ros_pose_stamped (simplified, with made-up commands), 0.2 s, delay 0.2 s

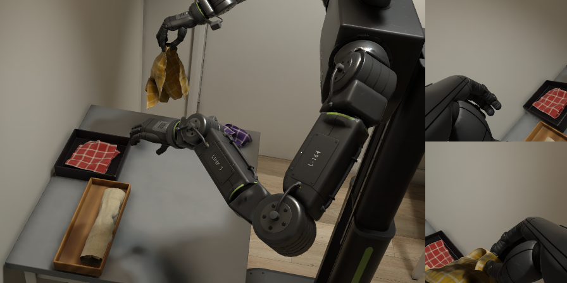R 526 -206 362, 22 11 -97, 94 24 24, 0, tips 14 38 102, 18 49 105, 4 48 105, -11 44 102, -23 45 92. L 494 128 287, 29 -24 -93, -89 29 -35, 44, tips 12 -11 104, 18 -67 105, 4 -68 105, -11 -68 102, -23 -69 92. Base. Camera 286 1093 1111, 5 -78 -63, -98 -15 11
right_pose: {position: {x: 0.5256, y: -0.2056, z: 0.3624}, orientation: {x: 0.605, y: 0.786, z: 0.113, w: 0.056}}
right_gripper: {position: 0.0000}
right_thumb: {thumb_x: 0.0143, thumb_y: 0.0381, thumb_z: 0.1017}
right_index: {index_x: 0.0177, index_y: 0.0493, index_z: 0.1051}
right_middle: {middle_x: 0.0037, middle_y: 0.0484, middle_z: 0.1051}
right_ring: {ring_x: -0.0110, ring_y: 0.0439, ring_z: 0.1025}
right_little: {little_x: -0.0228, little_y: 0.0448, little_z: 0.0921}
left_pose: {position: {x: 0.4940, y: 0.1282, z: 0.2869}, orientation: {x: -0.567, y: 0.802, z: -0.182, w: 0.050}}
left_gripper: {position: 0.0436}
left_thumb: {thumb_x: 0.0124, thumb_y: -0.0112, thumb_z: 0.1045}
left_index: {index_x: 0.0178, index_y: -0.0673, index_z: 0.1053}
left_middle: {middle_x: 0.0037, middle_y: -0.0675, middle_z: 0.1054}
left_ring: {ring_x: -0.0107, ring_y: -0.0681, ring_z: 0.1022}
left_little: {little_x: -0.0230, little_y: -0.0693, little_z: 0.0919}
base: {forward: 0.0000, left: 0.0000, turn_left: 0.000}

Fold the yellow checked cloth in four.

right_pose: {position: {x: 0.4996, y: -0.1592, z: 0.3607}, orientation: {x: 0.590, y: 0.797, z: 0.119, w: 0.057}}
right_thumb: {thumb_x: 0.0152, thumb_y: 0.0490, thumb_z: 0.0962}
right_index: {index_x: 0.0170, index_y: 0.0385, index_z: 0.1010}
right_middle: {middle_x: 0.0039, middle_y: 0.0432, middle_z: 0.1027}
right_ring: {ring_x: -0.0109, ring_y: 0.0445, ring_z: 0.1024}
right_little: {little_x: -0.0228, little_y: 0.0448, little_z: 0.0922}
left_pose: {position: {x: 0.4640, y: 0.1271, z: 0.2490}, orientation: {x: -0.550, y: 0.813, z: -0.187, w: 0.040}}
left_gripper: {position: 0.0437}
left_thumb: {thumb_x: 0.0125, thumb_y: -0.0114, thumb_z: 0.1045}
left_index: {index_x: 0.0177, index_y: -0.0668, index_z: 0.1053}
left_middle: {middle_x: 0.0038, middle_y: -0.0677, middle_z: 0.1054}
left_ring: {ring_x: -0.0107, ring_y: -0.0683, ring_z: 0.1022}
left_little: {little_x: -0.0230, little_y: -0.0694, little_z: 0.0919}
